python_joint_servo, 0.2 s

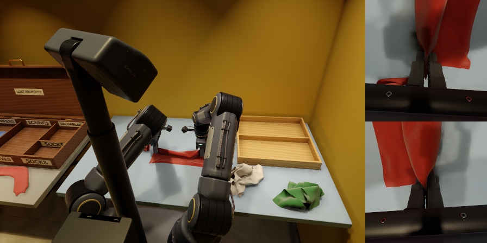R joints -8 52 2 81 -27 53 -63, 550 -128 810, -1 0 -100, 100 0 -1, 3. L joints -44 74 -66 80 -131 -62 69, 554 120 810, 0 0 -100, -100 0 0, 5. Torso joints 465. Base. Camera -358 -233 1634, 81 17 -56, 16 -98 -7
right.servo_j([-0.136, 0.913, 0.028, 1.416, -0.466, 0.926, -1.108])
right.gripper.move(0.003)
left.servo_j([-0.763, 1.294, -1.161, 1.390, -2.279, -1.090, 1.198])
left.gripper.move(0.005)
torso.move(0.465)
base.move(0.000, 0.000, 0.000)

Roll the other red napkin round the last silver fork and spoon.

right.servo_j([-0.128, 0.948, 0.028, 1.374, -0.467, 0.927, -1.117])
right.gripper.move(0.004)
left.servo_j([-0.735, 1.317, -1.153, 1.348, -2.272, -1.089, 1.206])
